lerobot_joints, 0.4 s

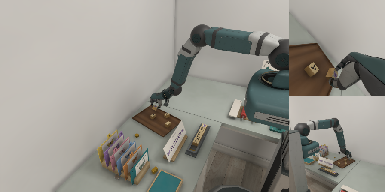R joints 12 81 84 -32 -10, 670 -121 54, 17 -15 -98, 98 -6 18, 13, tips 16 27 124, 16 68 125, 6 43 64. Torso joints 868. Camera 146 840 847, 45 -71 -54, -86 -50 -6
{"j1.pos": 12.1, "j2.pos": 80.5, "j3.pos": 83.6, "j4.pos": -31.9, "j5.pos": -10.3, "grip.pos": 14, "thumb_x.pos": 15.8, "thumb_y.pos": 27.1, "thumb_z.pos": 124.1, "index_x.pos": 15.5, "index_y.pos": 67.7, "index_z.pos": 125.3, "middle_x.pos": 6.2, "middle_y.pos": 43.2, "middle_z.pos": 64.2, "t1.pos": 867.7}

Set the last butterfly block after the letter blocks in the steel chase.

{"j1.pos": 13.1, "j2.pos": 83.4, "j3.pos": 82.3, "j4.pos": -35.0, "j5.pos": 0.5, "grip.pos": 0, "thumb_x.pos": 16.6, "thumb_y.pos": 36.7, "thumb_z.pos": 121.9, "index_x.pos": 16.7, "index_y.pos": 57.9, "index_z.pos": 123.5, "middle_x.pos": 6.2, "middle_y.pos": 44.2, "middle_z.pos": 63.2, "t1.pos": 867.7}
